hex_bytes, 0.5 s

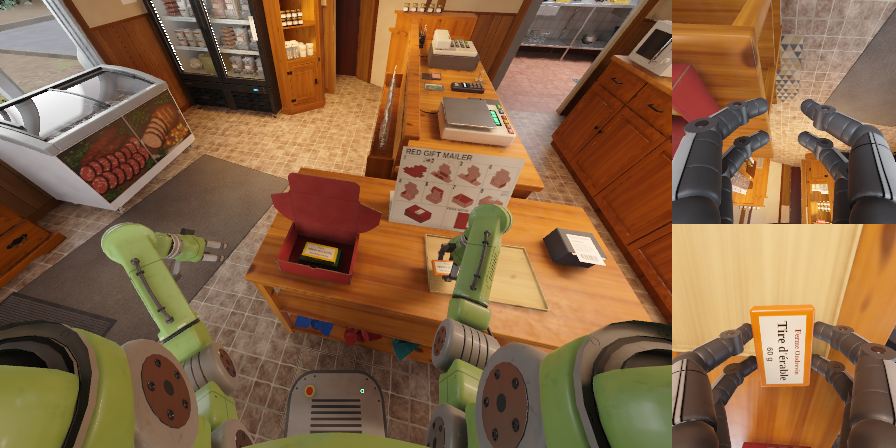R 374 674 345, 0 100 1, -8 1 -100, 51, tips 18 -34 146, 18 33 146, -18 33 146, -18 -34 146. L -380 600 369, 15 87 47, -97 5 23, 30, tips 18 23 147, 18 -23 147, -18 -23 147, -18 23 147. Base. Head 0 52. Camera 1600, 0 79 62, 100 0 0

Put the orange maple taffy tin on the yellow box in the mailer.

2D484E5F98B381E8C7B5E800800800800800800800800800800800800804808800800800800C3D800800800800800800800800800800800800800800800800800
